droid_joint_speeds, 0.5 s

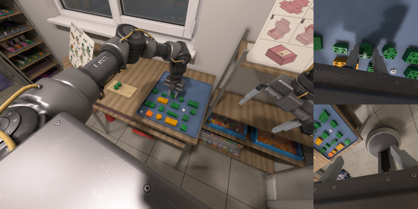R joints 135 22 -130 115 -41 32 -157, 468 -131 286, -5 21 -98, -32 -93 -18, 110. L joints 89 17 -114 64 -68 10 -40, 625 221 31, 0 0 -100, 2 -100 0, 30. Torso joints 712. Camera 115 38 620, 53 31 -79, 51 -86 0

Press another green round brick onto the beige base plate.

[0.00, 0.00, 0.00, 0.00, 0.00, 0.00, 0.00, 0.00, 0.18, 0.48, 0.05, 0.50, -0.11, -0.06, -0.02, 0.82, 0.000]
